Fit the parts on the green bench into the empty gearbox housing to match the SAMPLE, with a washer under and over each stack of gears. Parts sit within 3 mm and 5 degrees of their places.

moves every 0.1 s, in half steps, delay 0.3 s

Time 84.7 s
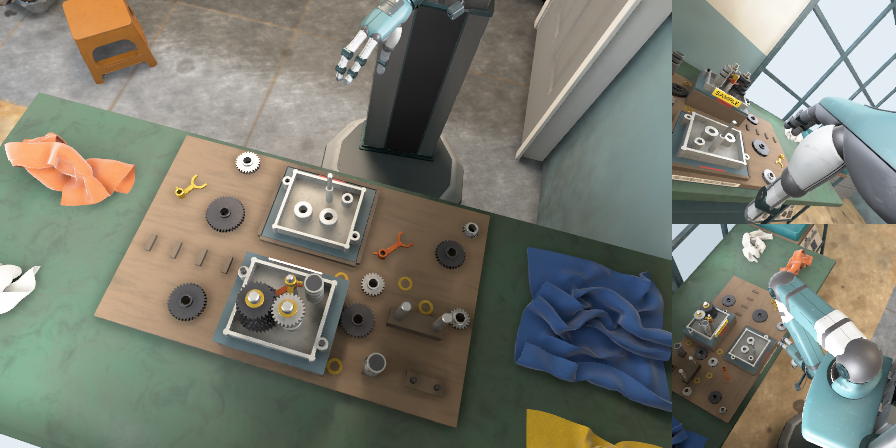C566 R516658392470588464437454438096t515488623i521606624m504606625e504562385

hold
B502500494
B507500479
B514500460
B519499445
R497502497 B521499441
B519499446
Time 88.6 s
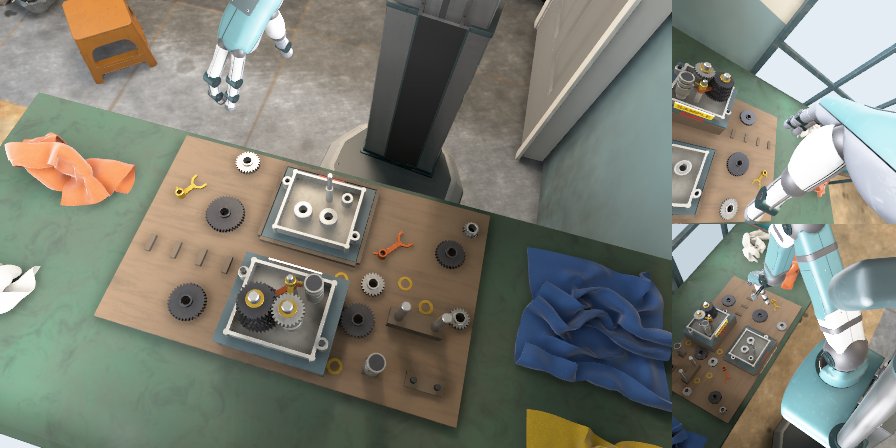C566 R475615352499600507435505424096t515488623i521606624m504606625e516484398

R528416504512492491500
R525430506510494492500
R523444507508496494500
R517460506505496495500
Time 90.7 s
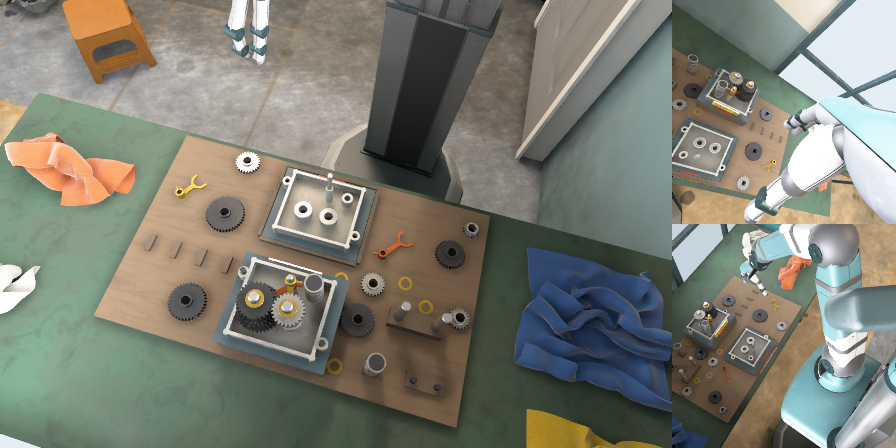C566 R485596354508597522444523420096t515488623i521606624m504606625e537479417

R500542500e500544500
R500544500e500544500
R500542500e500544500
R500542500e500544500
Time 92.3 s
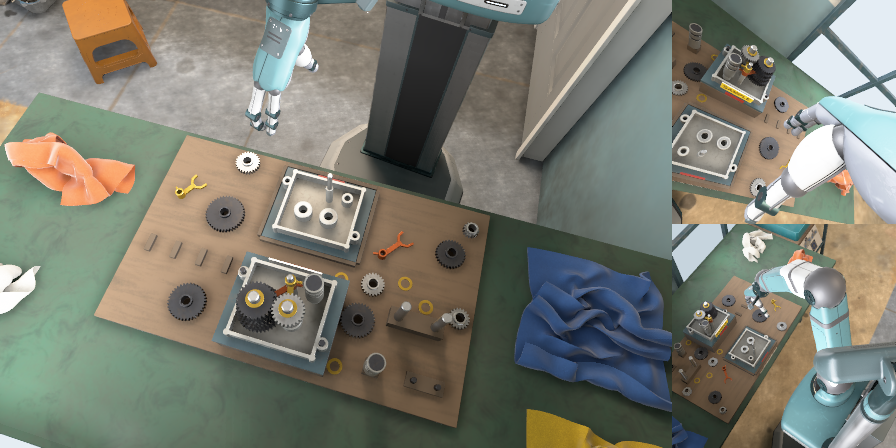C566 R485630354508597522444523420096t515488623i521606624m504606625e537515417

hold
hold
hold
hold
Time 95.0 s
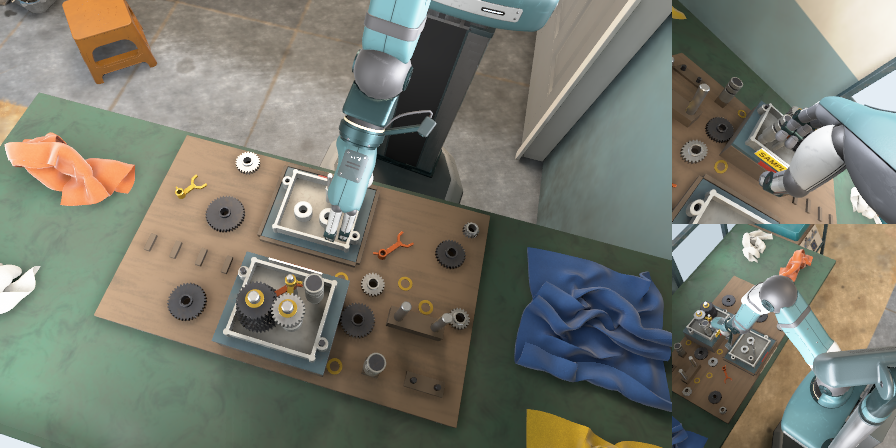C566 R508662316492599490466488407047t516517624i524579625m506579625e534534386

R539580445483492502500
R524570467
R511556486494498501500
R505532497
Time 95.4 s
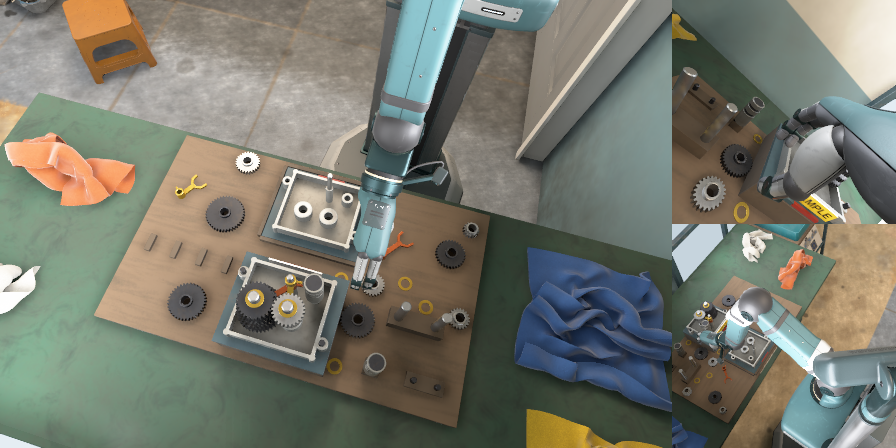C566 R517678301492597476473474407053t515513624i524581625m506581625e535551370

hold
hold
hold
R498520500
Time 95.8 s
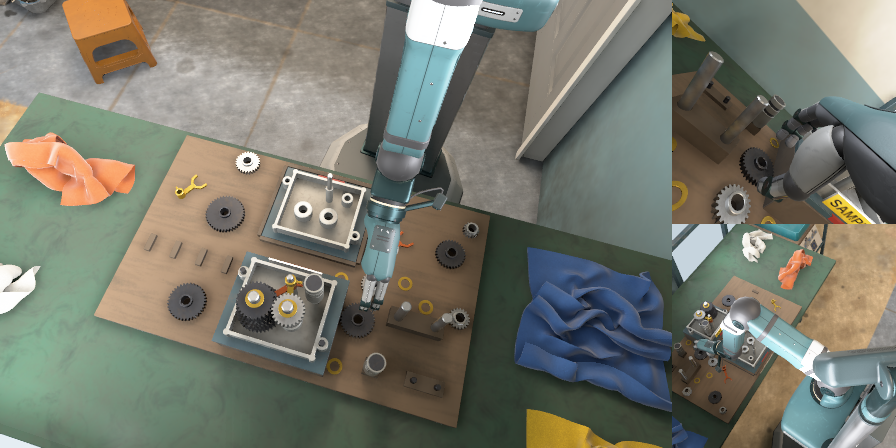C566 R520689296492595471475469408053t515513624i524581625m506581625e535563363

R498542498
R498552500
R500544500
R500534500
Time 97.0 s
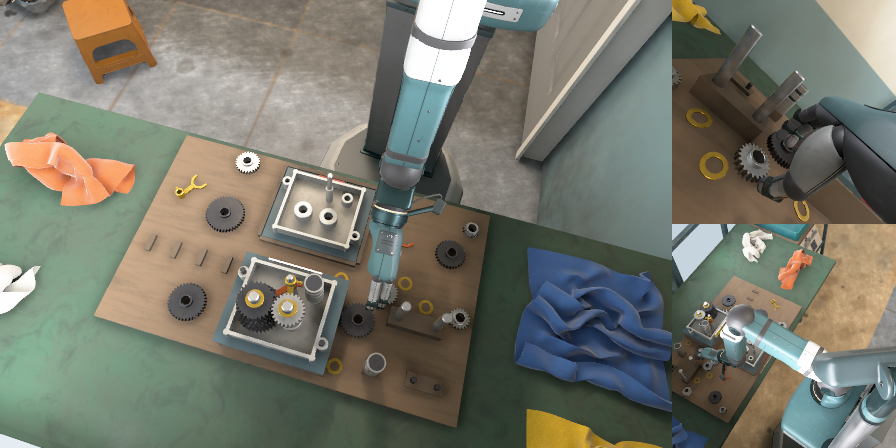C566 R525701300492595470477469408053t515513624i524581625m506581625e536573359

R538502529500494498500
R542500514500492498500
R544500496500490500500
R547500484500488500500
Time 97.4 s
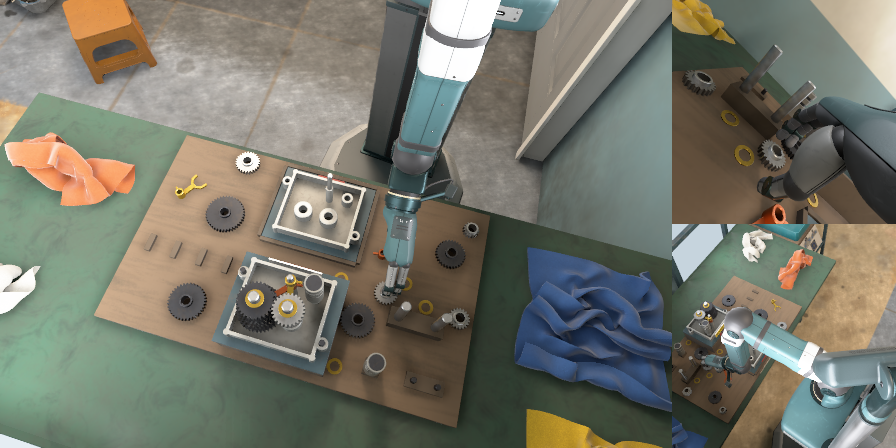C566 R531701306493595470481469407053t515513624i524581625m506581625e539572358

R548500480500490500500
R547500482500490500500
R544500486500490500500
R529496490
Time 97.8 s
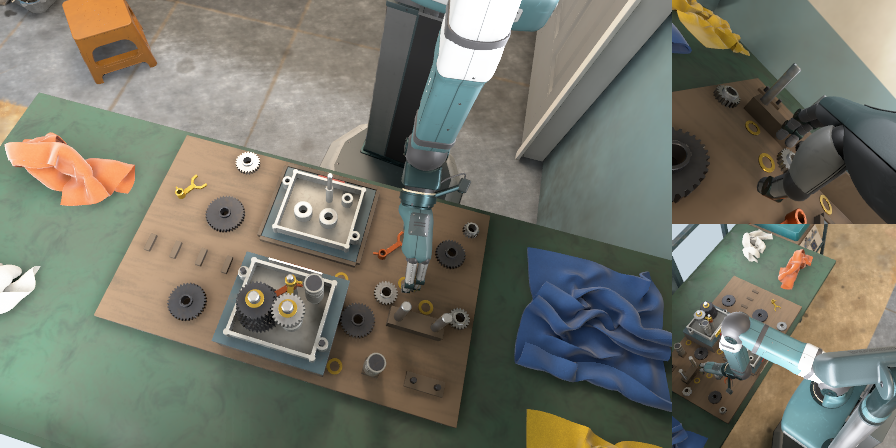C566 R541701308496595469487469406053t515513624i524581625m506581625e544572357

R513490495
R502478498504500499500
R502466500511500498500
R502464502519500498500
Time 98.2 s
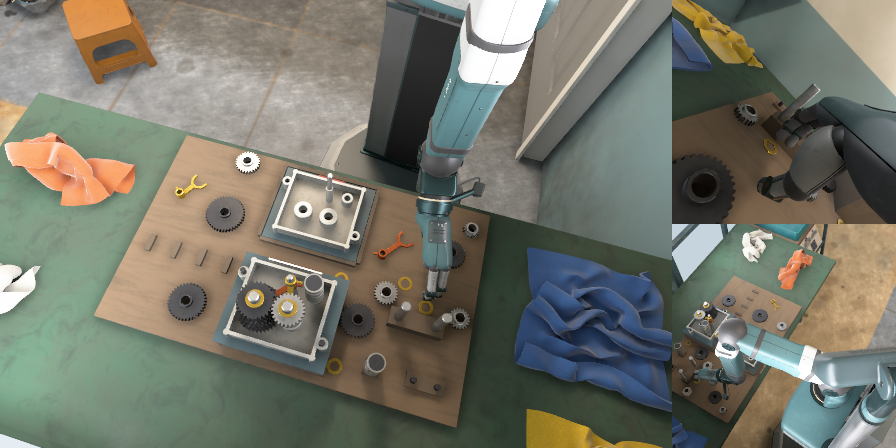C566 R549701305497595469493469405053t515513624i524581625m506581625e549572357

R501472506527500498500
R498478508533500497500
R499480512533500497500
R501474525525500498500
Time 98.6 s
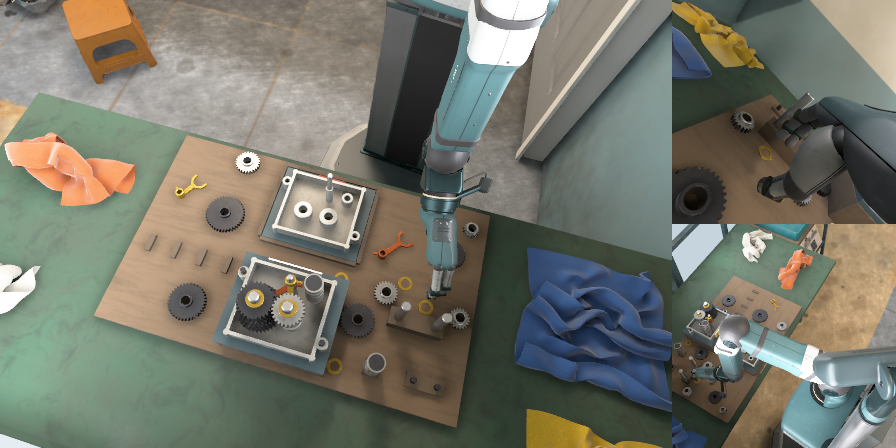C566 R550696305498597476493476403053t515513624i524581625m506581625e550564360

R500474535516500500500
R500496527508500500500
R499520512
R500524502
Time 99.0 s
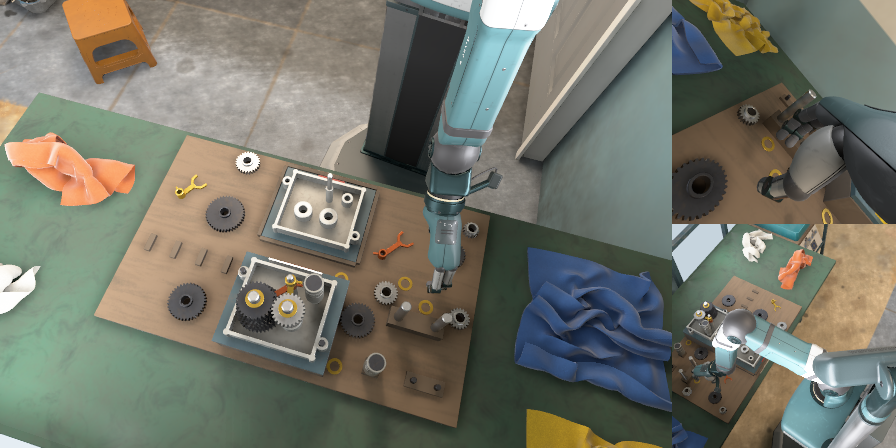C566 R550691309500600496493496400053t515513624i524581625m506581625e550555364

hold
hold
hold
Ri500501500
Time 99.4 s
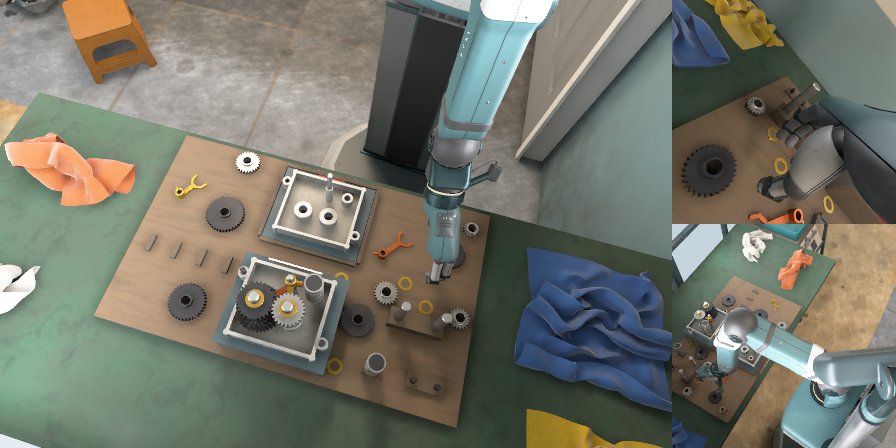C566 R550693312500600500493500400053t515513624i524581625m506581625e550555365

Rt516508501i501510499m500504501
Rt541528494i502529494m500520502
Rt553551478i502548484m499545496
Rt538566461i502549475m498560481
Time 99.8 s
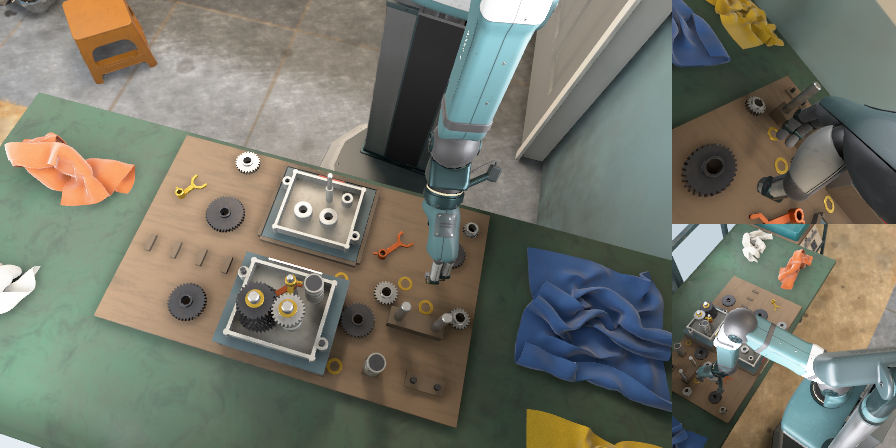C566 R550693312500600500493500400053t515513624i524581625m506581625e550555364

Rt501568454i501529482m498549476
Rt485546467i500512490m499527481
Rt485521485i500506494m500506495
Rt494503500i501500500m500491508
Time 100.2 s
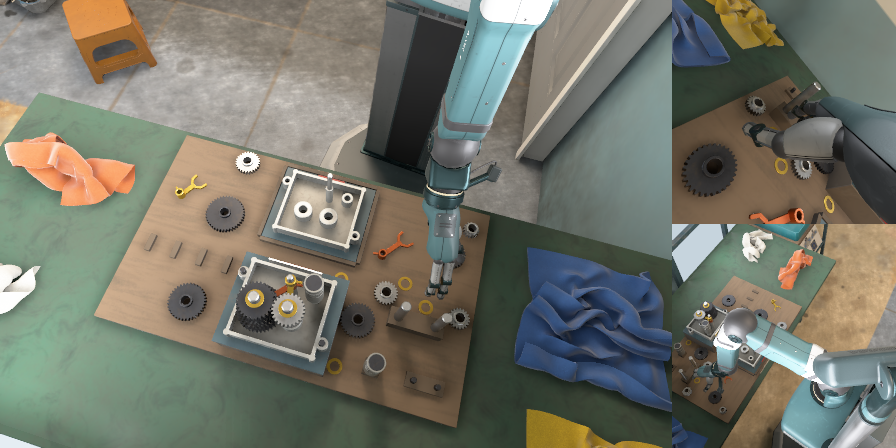C566 R550693312500600500493500400053t571558606i526628612m506625622e550555364

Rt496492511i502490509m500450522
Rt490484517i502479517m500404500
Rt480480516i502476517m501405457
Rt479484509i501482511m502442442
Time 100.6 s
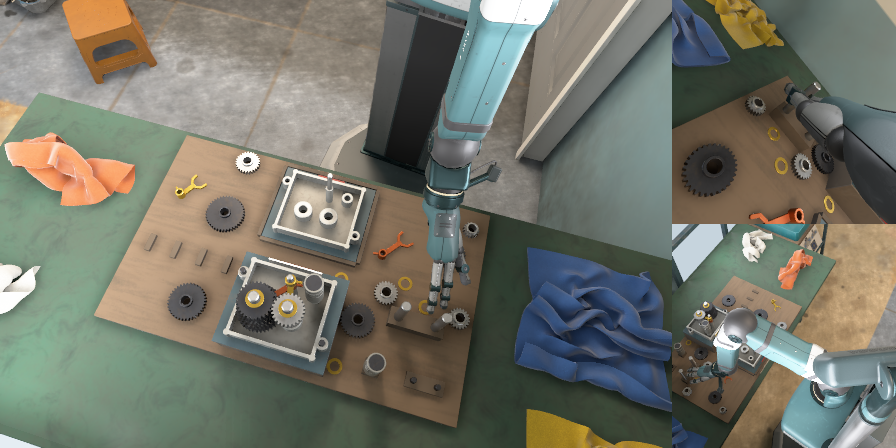C566 R550693312500600500493500400028t559603574i526641600m505650606e550555364

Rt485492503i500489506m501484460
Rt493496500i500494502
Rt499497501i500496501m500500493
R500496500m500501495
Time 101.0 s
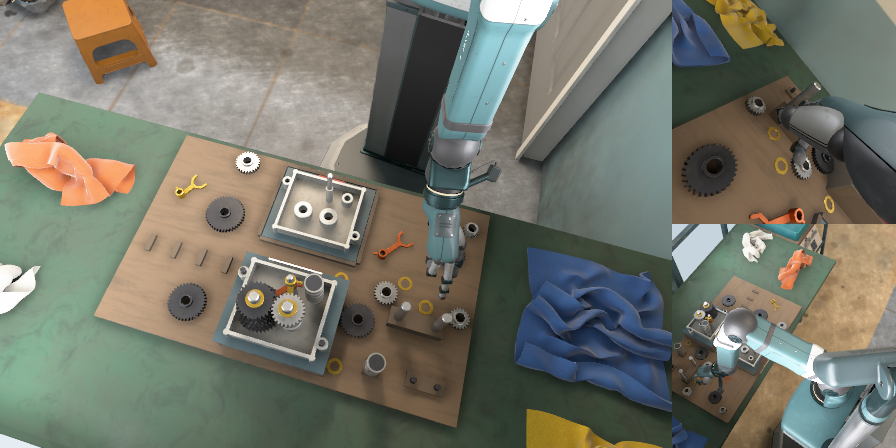C566 R550693312500600500493500400000t539583593i529616619m506541582e550555364

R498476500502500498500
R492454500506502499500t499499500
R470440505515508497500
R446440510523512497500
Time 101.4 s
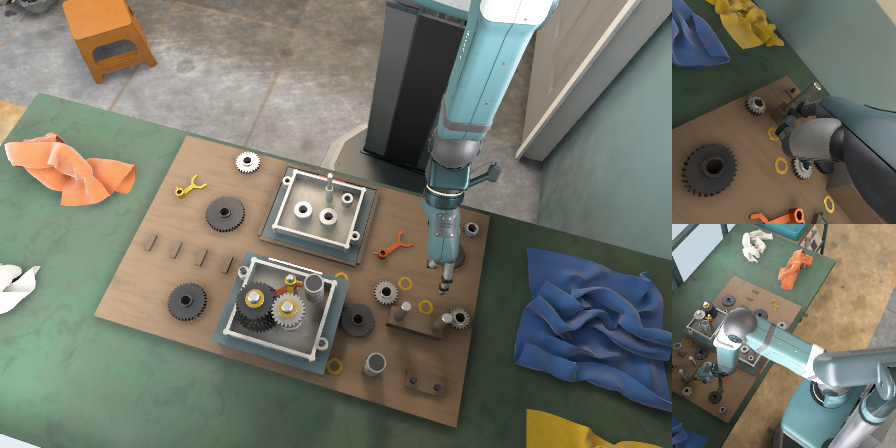C566 R550693312500600500493500400000t533579594i529610621m506540566e550555365

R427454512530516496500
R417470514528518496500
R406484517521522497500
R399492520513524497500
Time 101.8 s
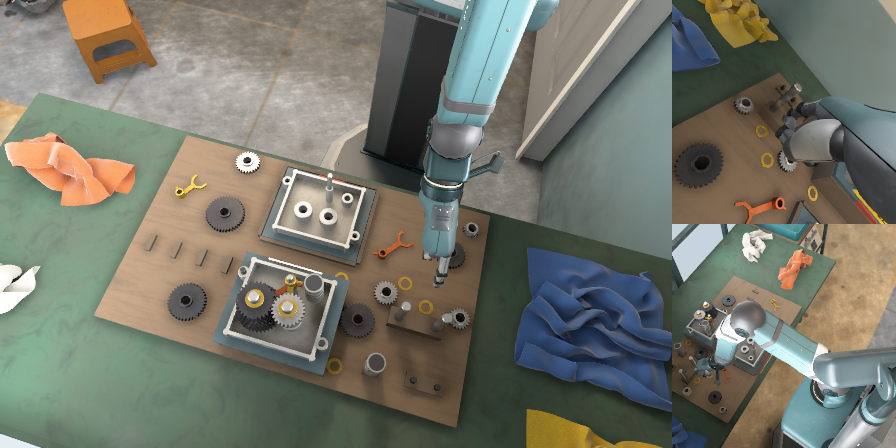C566 R545682314501600509488509401000t532578594i529610621m506540564e547546371

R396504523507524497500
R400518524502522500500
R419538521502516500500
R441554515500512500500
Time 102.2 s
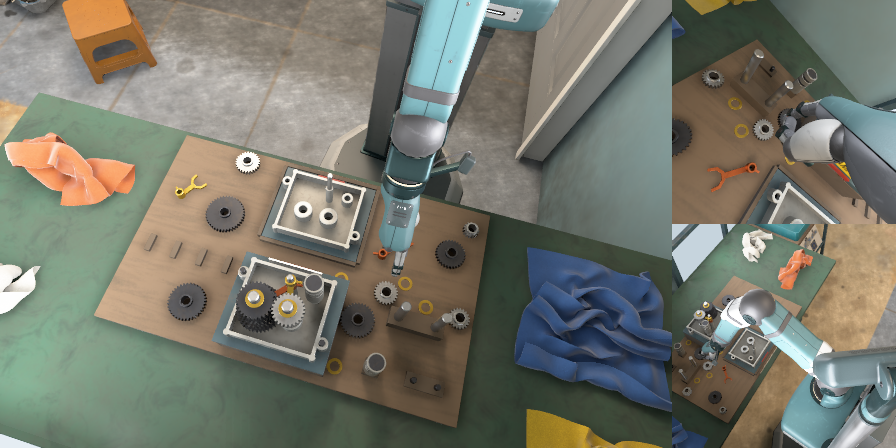C566 R527678317507597524474525407000t532578594i529610621m506540564e539543375

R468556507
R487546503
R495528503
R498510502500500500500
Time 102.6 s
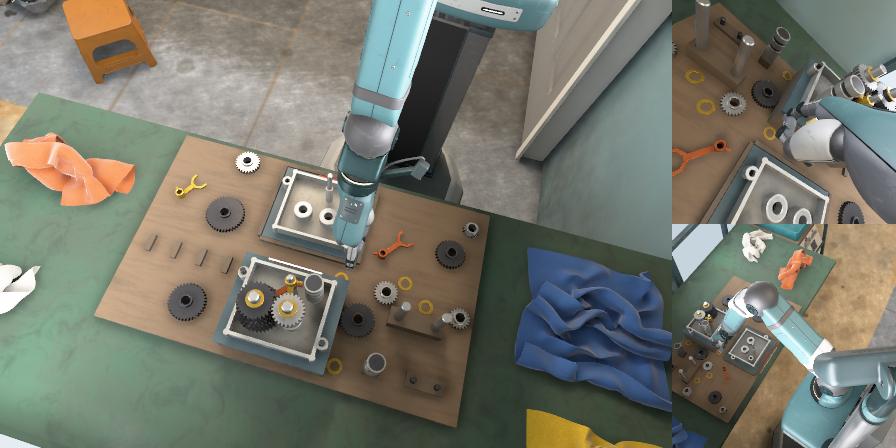C566 R512683321510596524463526411000t532578594i529610621m506540564e529548374

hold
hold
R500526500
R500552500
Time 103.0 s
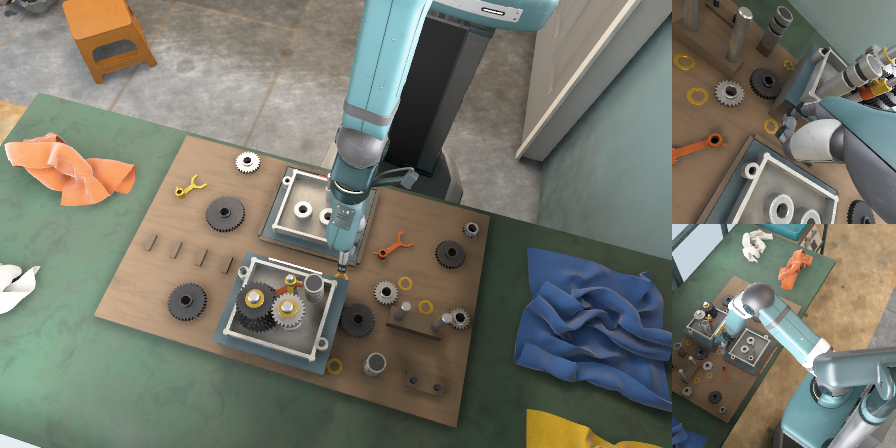C566 R509691322510597524462526411000t532578594i529610621m506540564e527553371

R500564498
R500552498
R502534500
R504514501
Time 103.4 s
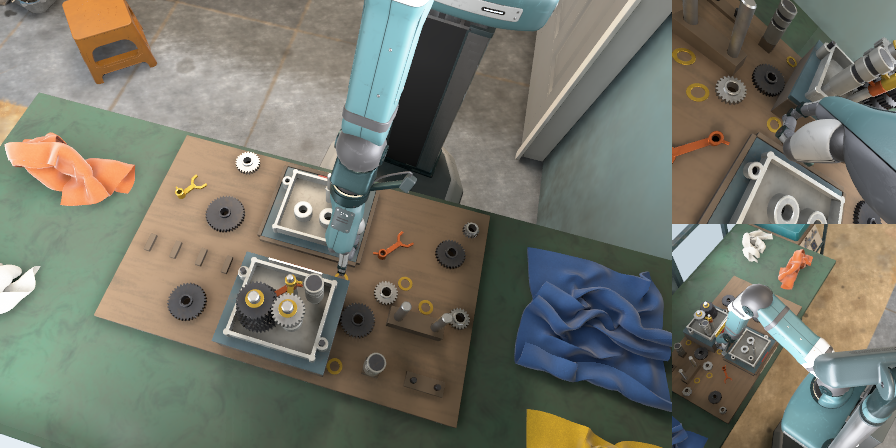C566 R510696322511596524462526412000t532578594i529610621m506540564e526557369

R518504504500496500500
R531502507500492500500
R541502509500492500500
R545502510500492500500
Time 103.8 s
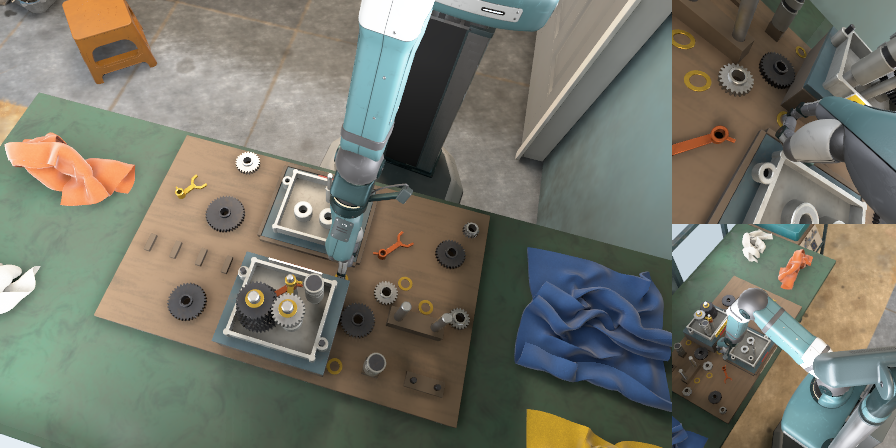C566 R510703321511597524462526411000t532578594i529610621m506540564e525563366

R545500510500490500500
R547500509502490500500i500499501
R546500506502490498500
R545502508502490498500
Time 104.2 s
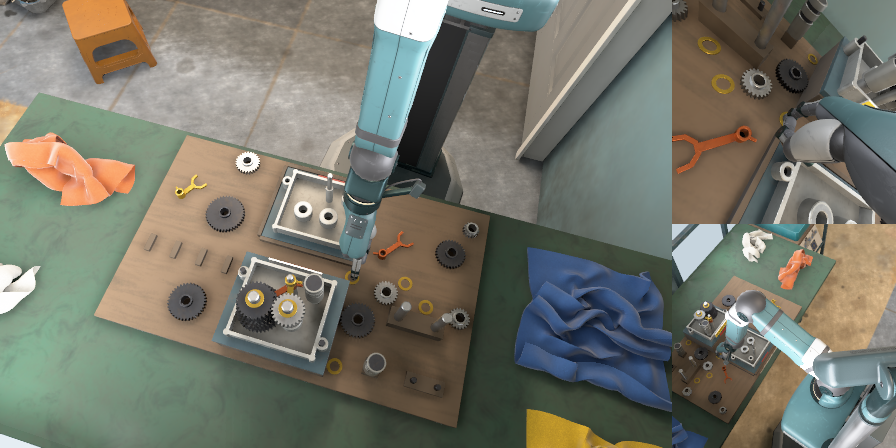C566 R517704323509597523466525409000t532578594i529611621m506540564e528562365

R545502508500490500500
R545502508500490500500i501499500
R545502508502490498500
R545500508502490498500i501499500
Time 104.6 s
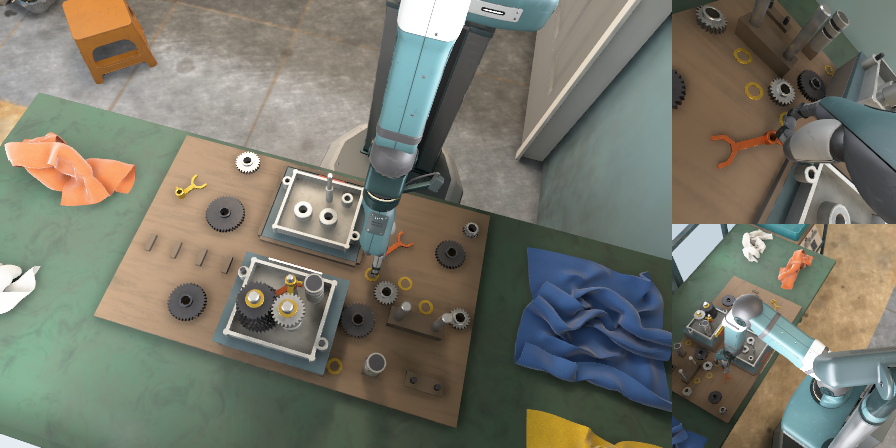C566 R526703325507597525472526407000t532578594i528611621m506540564e533561364

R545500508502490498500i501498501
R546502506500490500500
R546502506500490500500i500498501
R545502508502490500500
